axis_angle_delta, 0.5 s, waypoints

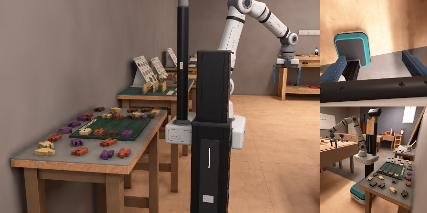R 362 -319 243, 0 0 -100, 0 -100 0, 110. Base. Camera -1629 -199 505, 94 28 -21, 28 -96 0

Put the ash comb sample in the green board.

position: 0.1 0.1 0.0
base: 1.6 0.1 7.2
